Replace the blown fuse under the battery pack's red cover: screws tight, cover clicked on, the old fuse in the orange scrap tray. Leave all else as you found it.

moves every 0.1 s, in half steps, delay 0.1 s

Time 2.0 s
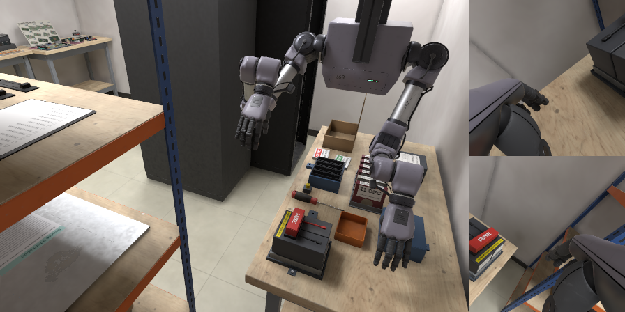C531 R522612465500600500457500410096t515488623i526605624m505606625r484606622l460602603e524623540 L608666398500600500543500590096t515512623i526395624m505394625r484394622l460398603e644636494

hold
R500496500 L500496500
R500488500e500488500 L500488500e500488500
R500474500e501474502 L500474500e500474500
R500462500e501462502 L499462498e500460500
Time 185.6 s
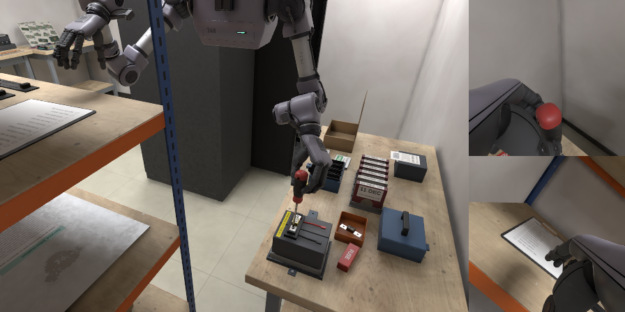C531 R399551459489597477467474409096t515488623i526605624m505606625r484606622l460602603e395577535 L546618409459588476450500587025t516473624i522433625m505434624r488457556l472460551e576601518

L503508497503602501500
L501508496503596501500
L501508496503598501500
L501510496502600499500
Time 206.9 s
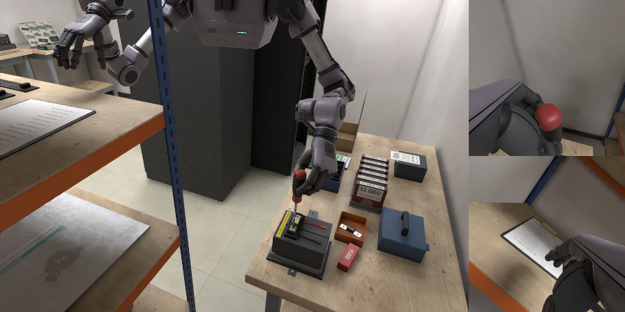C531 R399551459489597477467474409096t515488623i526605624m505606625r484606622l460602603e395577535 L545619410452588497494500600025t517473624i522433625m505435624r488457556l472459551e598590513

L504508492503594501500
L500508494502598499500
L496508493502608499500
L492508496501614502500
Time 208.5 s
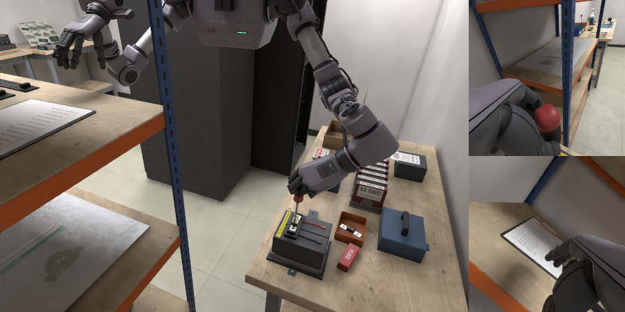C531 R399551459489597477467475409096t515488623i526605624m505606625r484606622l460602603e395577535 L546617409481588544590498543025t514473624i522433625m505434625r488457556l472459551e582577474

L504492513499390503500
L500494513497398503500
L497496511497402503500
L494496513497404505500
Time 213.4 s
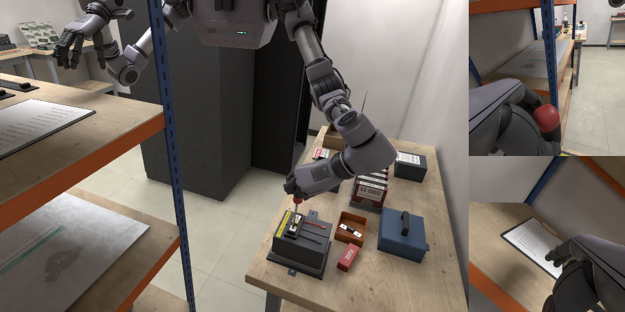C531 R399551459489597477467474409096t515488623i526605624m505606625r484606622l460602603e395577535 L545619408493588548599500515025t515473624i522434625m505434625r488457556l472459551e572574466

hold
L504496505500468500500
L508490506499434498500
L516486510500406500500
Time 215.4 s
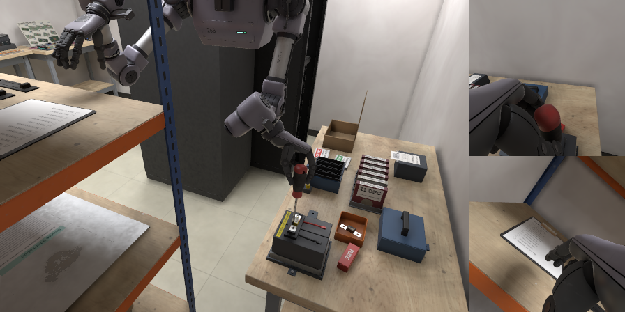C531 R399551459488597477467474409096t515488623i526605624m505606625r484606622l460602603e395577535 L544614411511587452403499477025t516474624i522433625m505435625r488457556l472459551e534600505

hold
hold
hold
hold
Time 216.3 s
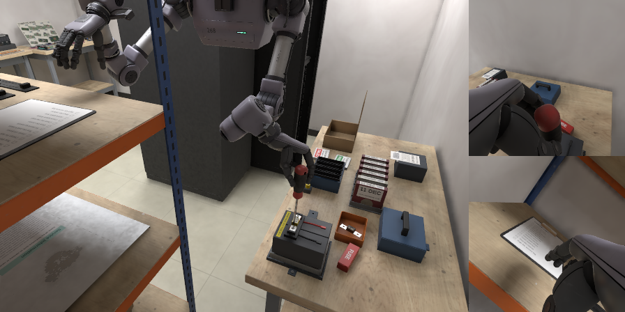C531 R399551459489597477467474409096t515488623i526605624m505606625r484606622l460602603e395577535 L545615411515589456405500468025t516474624i522433625m505435625r488457556l472459551e531598499

L498512501
L500512500
L500512500
L500512500500508500500
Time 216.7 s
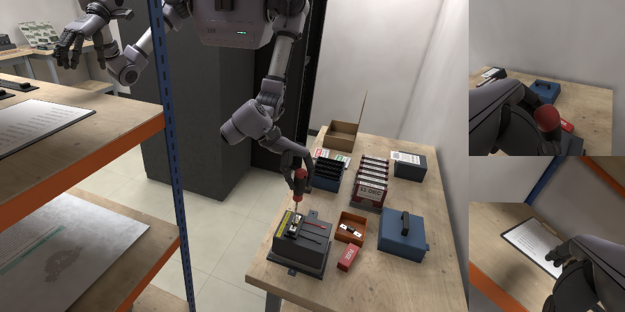C531 R399551459489597477467474409096t515488623i526605624m505606625r484606622l460602603e395577535 L545618411515589456405500468025t516474624i522433625m505435625r488457556l472459551e532598499

L504510501500546500500
L509508501503588501500
L511506503502612499500
L510506499500616500500
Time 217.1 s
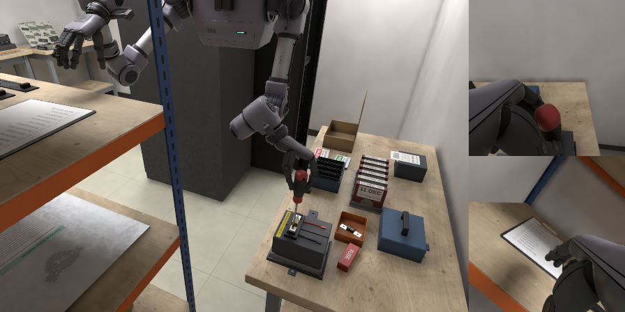C531 R399551459489597477467475409096t515488623i526605624m505606625r484606622l460602603e395577535 L545619410496589455400499508025t516474624i522433625m505435624r488457556l472459551e537602507

L508506498500618500500
L508506498500616500500
L505504496500618500500t502464485
L503504497500618500500
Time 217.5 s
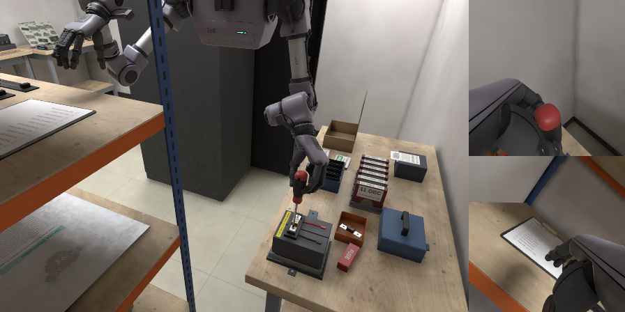C531 R399551459489597477467474409096t515488623i526605624m505606625r484606622l460602603e395577535 L546619410464589472439500579025t517474624i522433625m505435624r488457556l472459551e567603517

L501506496501612502500
L500506494503606501500
L502508493502604499500
L500508494502604499500
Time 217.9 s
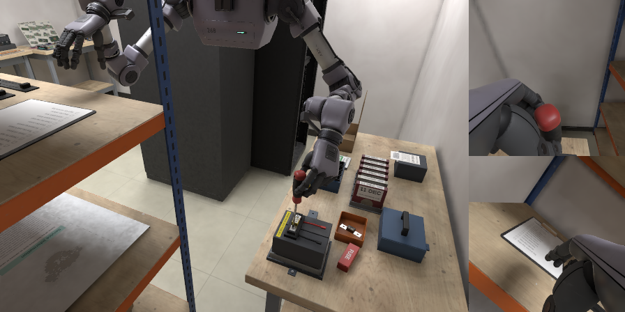C531 R399551459489597477467474409096t515488623i526605624m505606625r484606622l460602603e395577535 L545619409456589507513499599025t516474624i522433625m505435624r488457556l472459551e601586508

L499508496501606502500
L495506497501612502500
L491506499501616502500
L487506500500618500500
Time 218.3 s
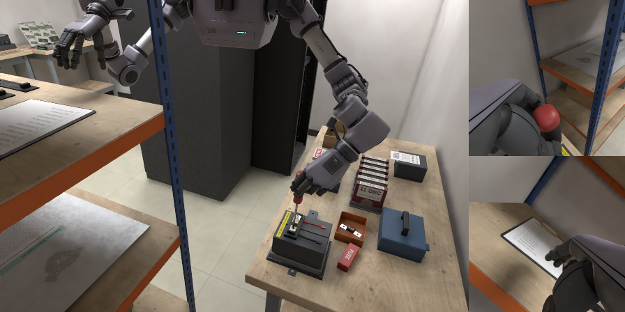C531 R399551459489597477467474409096t515488623i526605624m505606625r484606622l460602603e395577535 L546619409472589535577499563025t516474624i522434625m505435624r488457556l472459551e597579488

L489504504503596501500
L492504507503552501500
hold
hold
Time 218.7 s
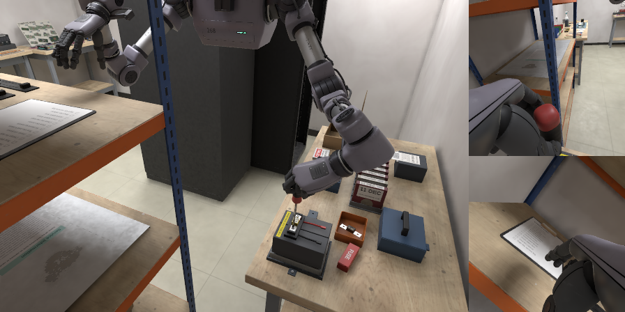C531 R399551459489597477467474409096t515488623i526605624m505606625r484606622l460602603e395577535 L545619409493589545599500515025t516473624i522433625m505435624r488457556l472459551e574576469

hold
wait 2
L503496501499468498500
L507488502499434498500
L512486505500406500500
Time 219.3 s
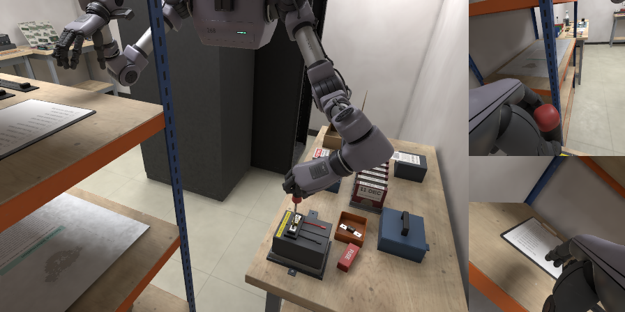C531 R399551459489597477467474409096t515488623i526605624m505606625r484606622l460602603e395577535 L545618409491589544597499522025t515473624i522433625m505434625r488457556l472459551e577577471

L508488504500390500500
L505492509499386503500
L502494512497390503500
L499494511497398503500
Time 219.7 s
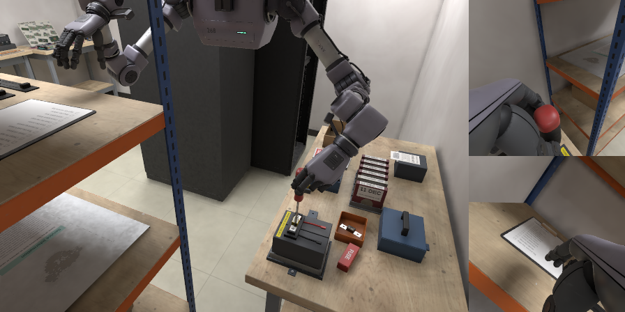C531 R399551459489597477467475409096t515488623i526605624m505606625r484606622l460602603e395577535 L546617409465590527557497582025t514473624i522434625m505434625r488457556l472459551e602578493

L497494509497398503500
L496496508497396503500
L496496508496390501500
L496496508498384501500
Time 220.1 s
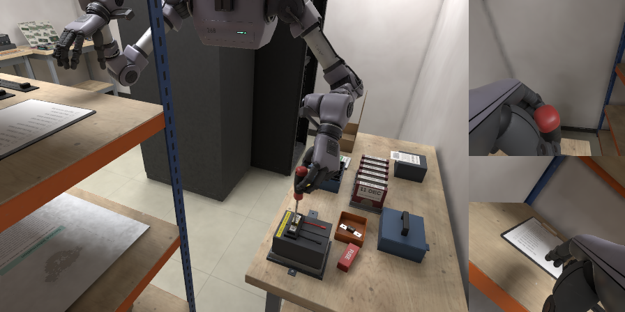C531 R399551459489597477467475409096t515488623i526605624m505606625r484606622l460602603e395577535 L546616410455589496488499599025t514473624i522434625m505434625r488457556l472459551e599588510

L494496508500378500500
L492496507500378500500
L490496507499378498500
L487496506499376498500
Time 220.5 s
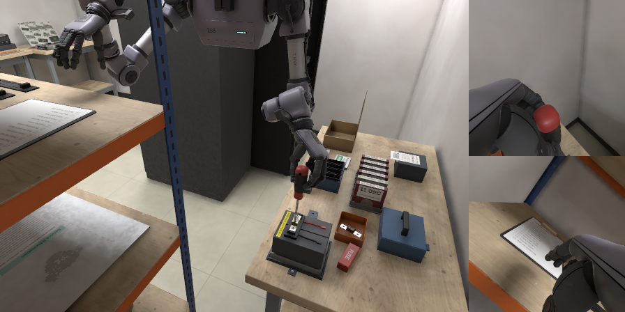C531 R399551459489597477467474409096t515488623i526605624m505606625r484606622l460602603e395577535 L546615410472589463419499558025t514473624i522434625m505434625r488457556l472459551e559604516

L486496502501378497500
L489494499501392497500
L493494498499434498500
hold
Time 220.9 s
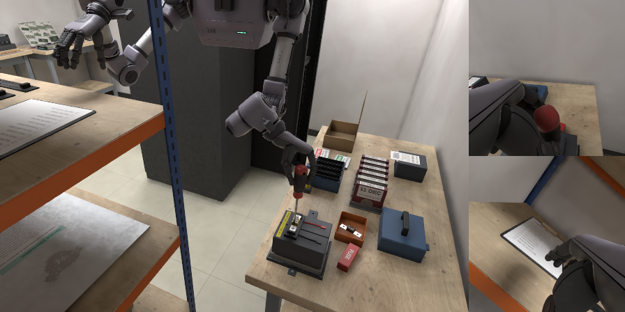C531 R399551459488597477467474409096t515488623i526605624m505606625r484606622l460602603e395577535 L545615411509589455402499479025t514473624i522434625m505434625r488457556l472459551e533599501

hold
hold
hold
hold
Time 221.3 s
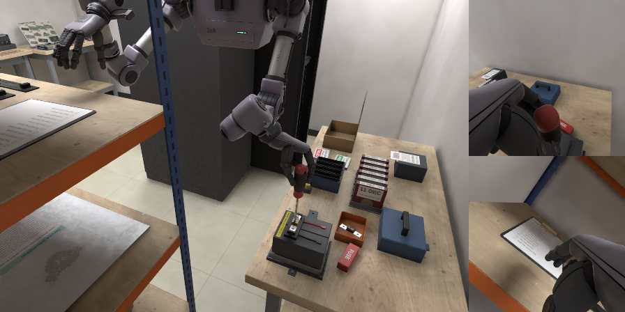C531 R399551459489597477467474409096t515488623i526605624m505606625r484606622l460602603e395577535 L545614411514589456405500468025t514473624i522434625m505434625r488457556l472459551e531598498

hold
L497506499
L496514499
L496518499
L500516500
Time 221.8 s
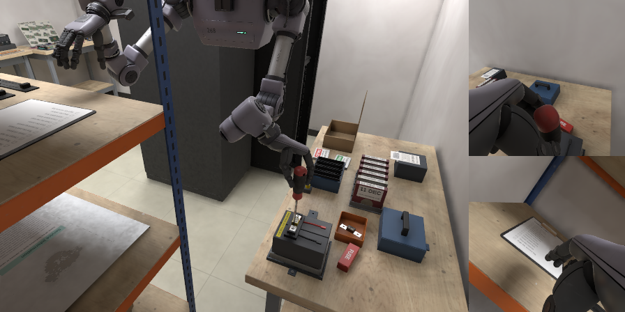C531 R399551459489597477467474409096t515488623i526605624m505606625r484606622l460602603e395577535 L544616411514589456405500469025t514473624i522434625m505434625r488457556l472459551e531598498

L500514500t506464486m500517493
L502514499500506500500
L503510501500546500500
L508506504502588499500
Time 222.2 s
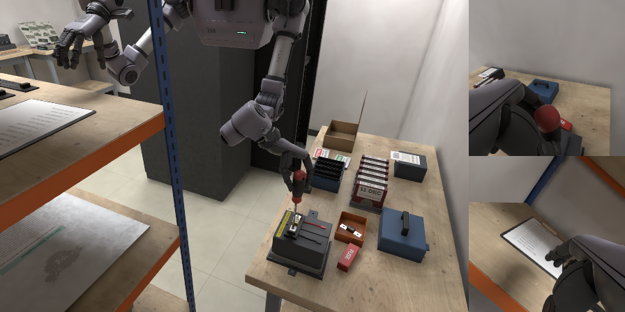C531 R399551459489597477467474409096t515488623i526605624m505606625r484606622l460602603e395577535 L544619410512589455404500473025t515474624i522434625m505435624r488457556l472459551e532598499

L511506507502610499500
L511506501500618500500
L510506499500618500500
L510506499500616500500
